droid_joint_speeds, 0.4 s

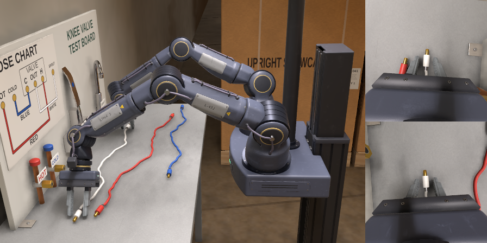R joints -7 66 -9 57 -44 68 115, 631 -272 17, -1 -49 -87, -100 0 1, 36. L joints 1 63 -15 56 -42 62 104, 632 386 17, 0 51 -86, 100 0 -1, 36. Torso joints 528. Base. Camera 202 1351 701, 10 -92 -38, -99 -10 -3

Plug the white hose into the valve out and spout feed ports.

[0.00, -0.01, 0.00, 0.02, -0.01, -0.02, -0.01, 1.00, 0.00, 0.00, 0.00, -0.01, 0.00, 0.01, -0.01, 1.00, 0.000, 0.000, 0.000, 0.000]
